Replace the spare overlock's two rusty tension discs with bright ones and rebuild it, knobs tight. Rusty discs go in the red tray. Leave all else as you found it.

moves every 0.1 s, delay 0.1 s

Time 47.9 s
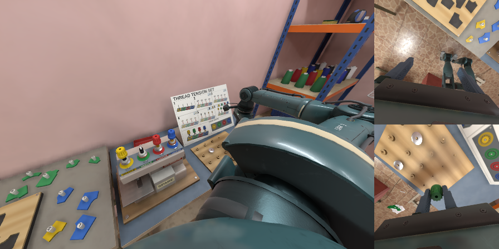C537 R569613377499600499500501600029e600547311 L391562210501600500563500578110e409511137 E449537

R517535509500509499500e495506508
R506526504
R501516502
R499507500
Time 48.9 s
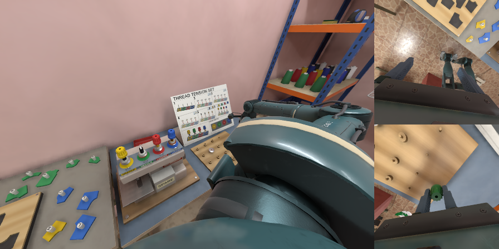C537 R577629381500600499516501599029e598549314 L391561210501600500563500578110e409510137 E449537

R500504499
R499509499
R499514498
R499517498
R500515499
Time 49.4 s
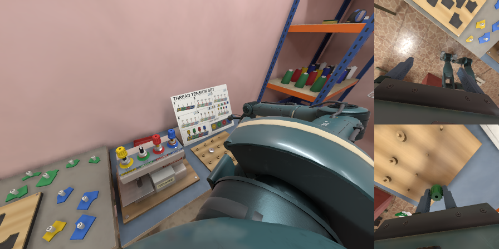C537 R577633380500600499516501599029e597549316 L391561210501600500563500578110e409510137 E449537

R500510500
R500505500
hold
hold
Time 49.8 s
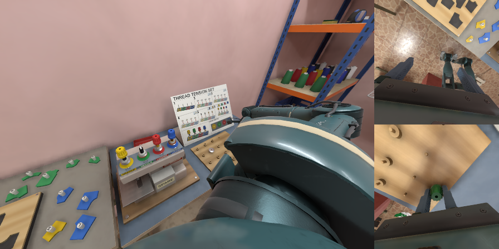C537 R577637380500600499516501599029e597549317 L391561210501600500563500578110e409510137 E449537

R500500500500500501512
hold
hold
hold
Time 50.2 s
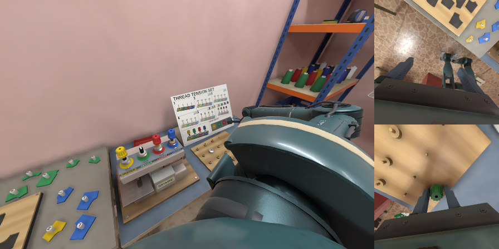C537 R577637380499600499516501599041e597549317 L391561210501600500563500578110e409510137 E449537

R500499500
R500494500
R500488500
R500480500
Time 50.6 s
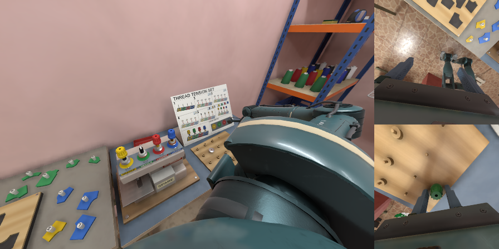C537 R577635380499600499516501599041e597549316 L391561210501600500563500578110e409510137 E449537

R499473500
R497465498e506498490
R494460497500501499484e506499489
R482462492500504500500
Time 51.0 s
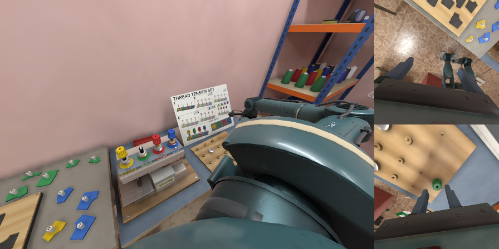C537 R576621380499600500516501599038e600548312 L391561210501600500563500578110e409510137 E449537

R469467486500507500500
R458470481500509500500
R452468478500510500500
R450468477499510500500e496500508
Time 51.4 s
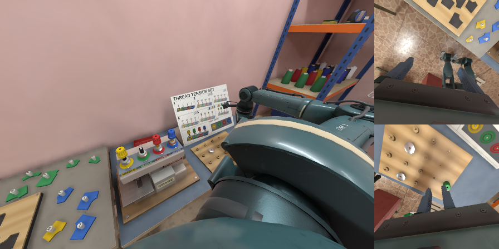C537 R560607373500600500528500596025e601546310 L391562210501600500563500578110e409510137 E449537

R449468476499511500500e493502513
R449468477500511501500
R449467477500511501500
R449468476499511501500
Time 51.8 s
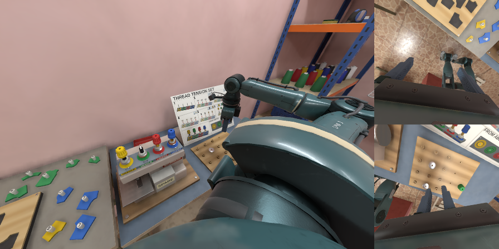C537 R539592363500600500543500590025e597546317 L391561210500600500563500578110e409510137 E449537

R449468476499511500500
R448469476499511500500
R447470476499511500500
R447474475500511501500
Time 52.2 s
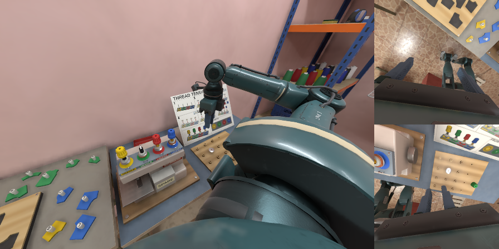C537 R517579352500600499556500583025e586543331 L391561210500600500563500578110e409510137 E449537

R445479474500512501500
R444484474499512500500
R442489473499512500500e445484530
R441495473500513501500e443484525
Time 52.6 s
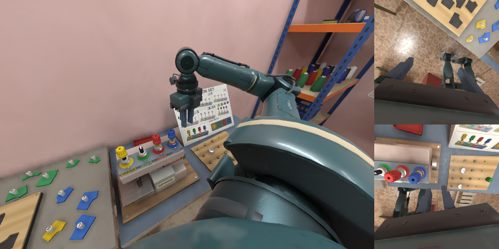C537 R494572341500600499569500572025e565538345 L391561210500600500563500578110e409510137 E449537

R442497473500513501500e441486520
R443500472499512500500e438488515
R445501474499512500500
R453503478500510501500
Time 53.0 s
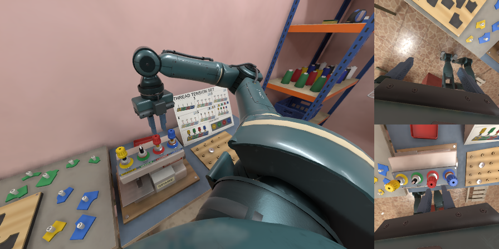C537 R470571330501600499581500558025e539533352 L391562210500600500563500578110e409510137 E449537

R464506483500508501500
R478515490500505501500
R489524495500503501500
R497523498
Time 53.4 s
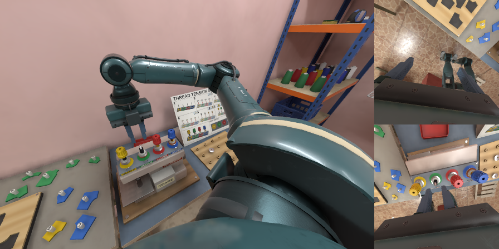C537 R459577325500600499586500552025e527534353 L391562210501600500563500578110e409510137 E449537

R500516500
R500508501
hold
R500500500
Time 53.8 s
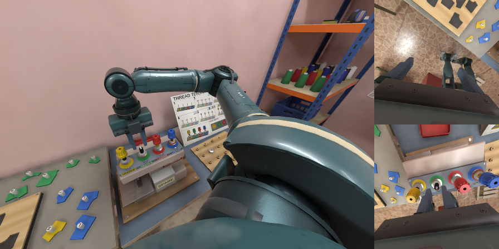C537 R459581325500600499586501551025e528536353 L391562210501600500563500578110e409510137 E449537

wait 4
R500503500
R500507500
R501512500
R500514500
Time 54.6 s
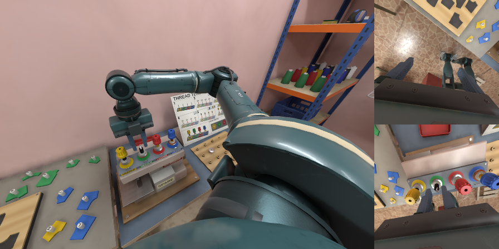C537 R459584325500600499586501551025e528537353 L391562210501600500563500578110e409510137 E449537

R500512500
R500509500
hold
hold
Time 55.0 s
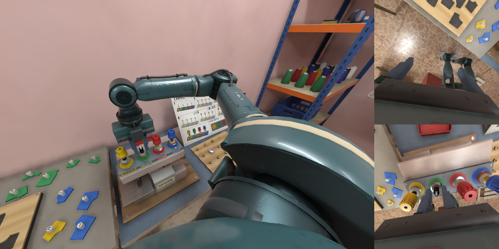C537 R459588325500600499586501551025e528539353 L391562210501600500563500578110e409510137 E449537

hold
R500500500500500500484
hold
hold
hold
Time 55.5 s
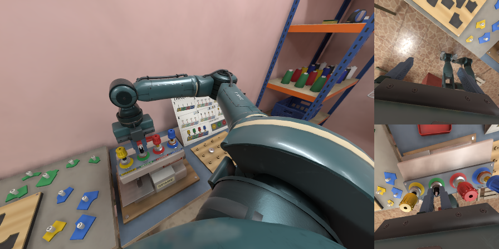C537 R459588325500600499586501551013e528539353 L391562210501600500563500578110e409510137 E449537

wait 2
R500497500
R500491500
R500483500
R500476500
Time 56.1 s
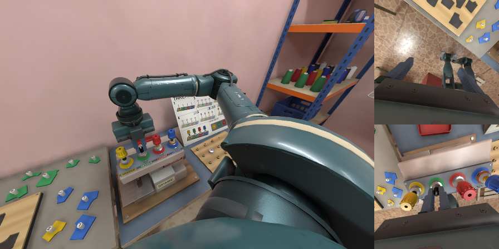C537 R459585325499600499586501551013e528537353 L391561210501600500563500578110e409510137 E449537

R501471501e498485498
R502469502
R510475505
R522486510
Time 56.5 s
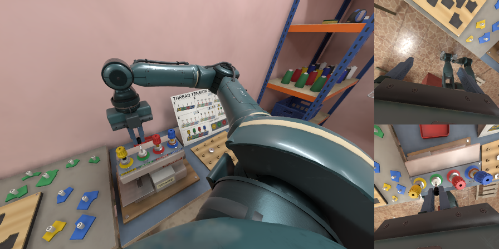C537 R460573326499600499586501551013e529532352 L391561210501600500563500578110e409510137 E449537

R536494516
R548498522
R556500525
R560503527
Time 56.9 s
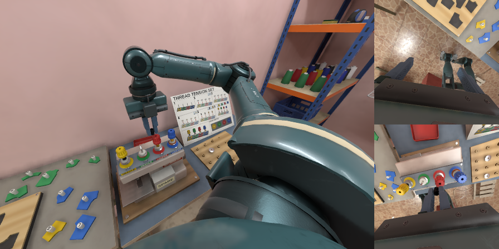C537 R476571333499600499586501551013e550535350 L391561210501600500563500578110e409510137 E449537

R560507527
R560512527
R558518526
R556524525
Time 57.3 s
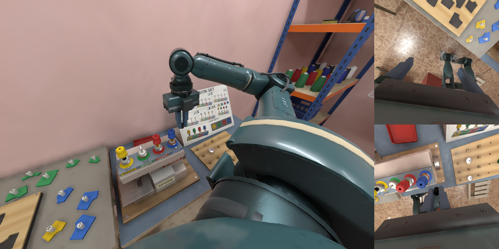C537 R501574344499600499586502551013e576541339 L391561210501600500563500578110e409510137 E449537

R554529524
R552533523e538510462 Le500500499
R551536523e532509463
R550537523e526505466
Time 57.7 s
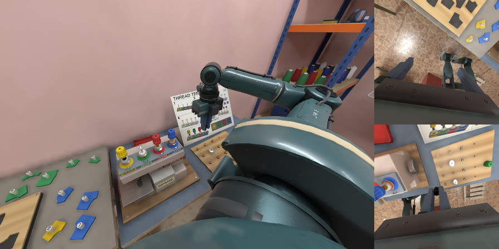C537 R524587354499600499586502551013e593545323 L391561210501600500563500578110e409511137 E449537

R551536522e520502470
R551536522e516504473
R550536522
R549537522
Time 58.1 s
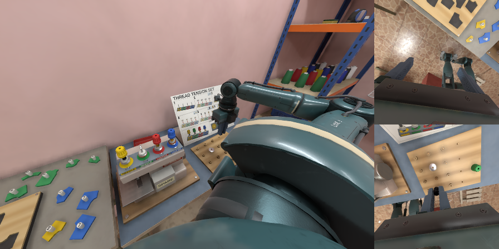C537 R545603363498600499586502551013e600547312 L391562210500600500563500578110e409511137 E449537

R546537520501499499500
R539536517
R527537512e499504502
R513539507e496507507
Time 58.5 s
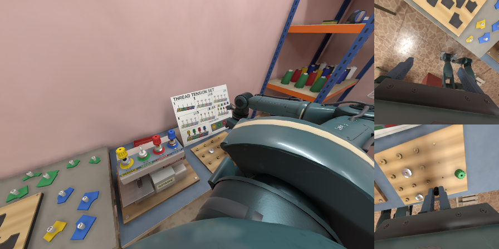C537 R563620371499600499586501552013e601547310 L391562210501600500563500578110e409511137 E449537

R503534502
R500523500
R500513500
R499505500
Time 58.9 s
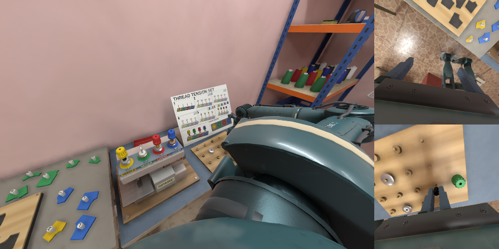C537 R565631372499600500585501552013e600548312 L391562210500600500563500578110e409511137 E449537

hold
hold
hold
hold
R500503500
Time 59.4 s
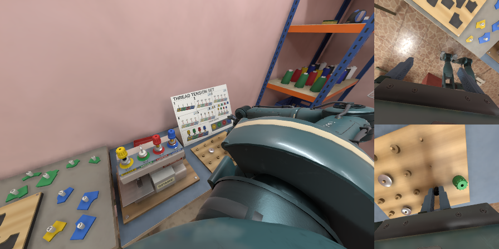C537 R565633372499600500586501552013e599548313 L391562210501600500563500578110e409511137 E449537

R500507499
R499510499
R500509500
R500505500500500501500
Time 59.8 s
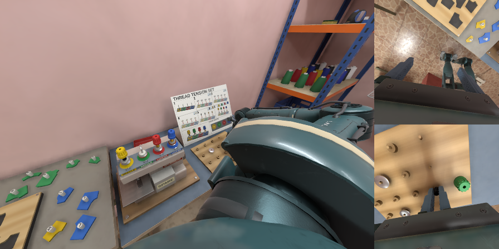C537 R565636372499600500586501552013e598548314 L391562210501600500563500578110e409511137 E449537

R500502500
hold
hold
R500500500500500500512
hold
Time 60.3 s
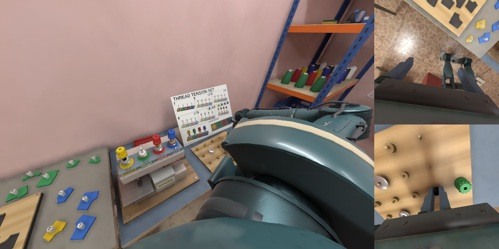C537 R565636372498600499586502552013e599548314 L391562210501600500563500578110e409511137 E449537

hold
hold
R500499500
R500494500
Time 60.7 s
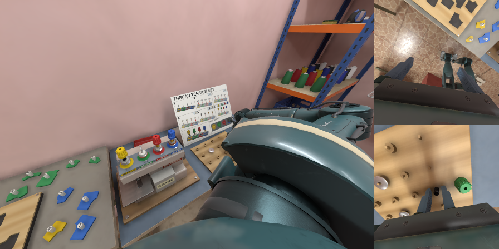C537 R565636372498600500586502552025e599548314 L391562210501600500563500578110e409511137 E449537

R500487500
R500476500
R499466500e506499489
R492457497e506499489
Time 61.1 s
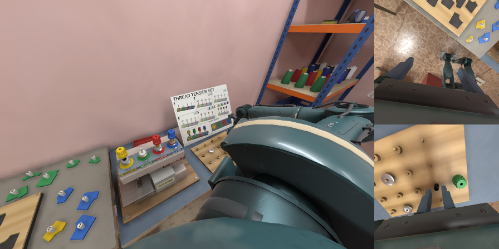C537 R565627372498600500586502552025e600547311 L391562210501600500563500578110e409511137 E449537

R483453493500500500508e503498494
R471453487e501497498
R461455483e498499504
R455456481
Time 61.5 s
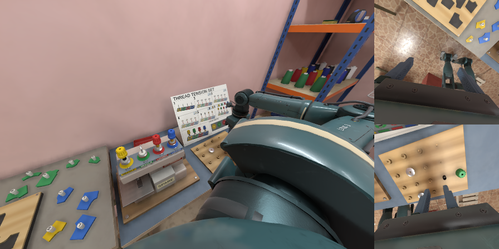C537 R554607367498600500585501552033e601546309 L391562210500600500563500578110e409511137 E449537

R453456481
R453456480
R453457479
R453459479499501500500
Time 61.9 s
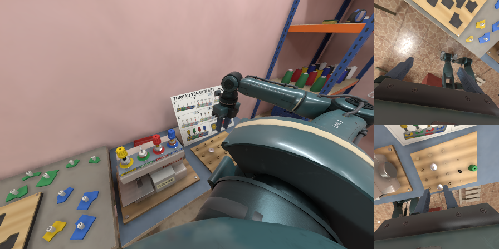C537 R534588359499600500585501552033e596545318 L391562210501600500563500578110e409511137 E449537

R451462479
R447467477
R444474475
R441483474
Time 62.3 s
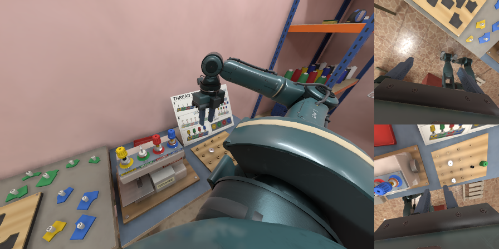C537 R513574349499600500586501551033e582542334 L391562210500600500563500578110e409511137 E449537

R440490473
R439496473e442489532
R439499473e440488527
R439500473e436487521
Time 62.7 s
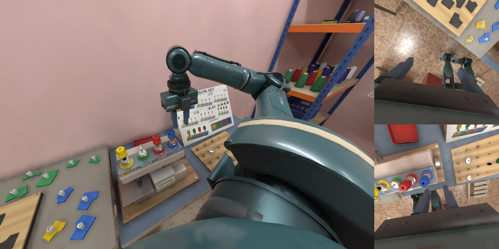C537 R487571338500600500586500551033e558537348 L391562210500600500563500578110e409511137 E449537

R441501473
R445501475
R453502479
R466509485
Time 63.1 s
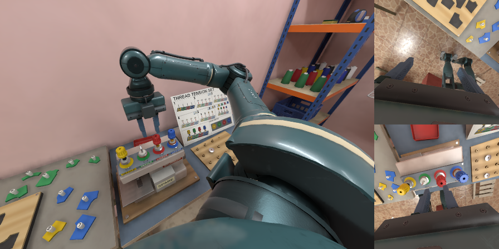C537 R465571327500600499586500551033e533534353 L391561210501600500563500578110e409510137 E449537

R479519491
R491529496
R497533499
R500527500
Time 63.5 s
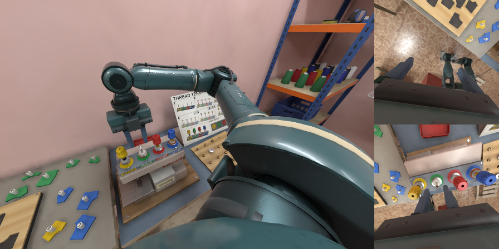C537 R459582325500600499586501551033e527538353 L391561210501600500563500578110e409510137 E449537

R501518500
R501509500
R500503500
hold
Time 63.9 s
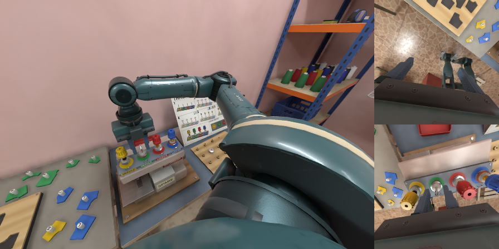C537 R459586325499600499586501551033e528540353 L391561210501600500563500578110e409510137 E449537

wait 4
R500503500
R500507501e501500500
R500510501e501500500
R500509500
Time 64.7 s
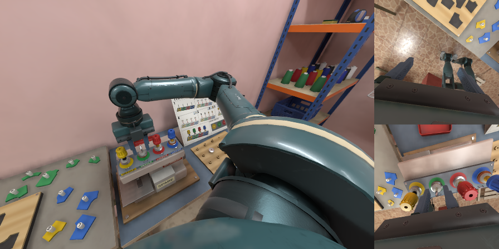C537 R459588325499600499586501551033e528540353 L391561210501600500563500578110e409510137 E449537

hold
hold
hold
R500500500500500500485
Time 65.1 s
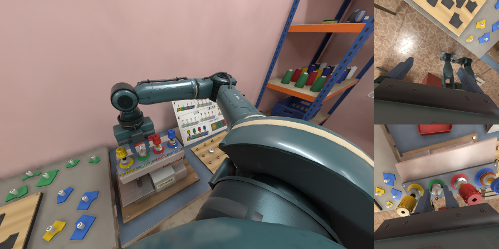C537 R459590325499600499586501551033e528541353 L391561210501600500563500578110e409510137 E449537

hold
hold
hold
R500497500
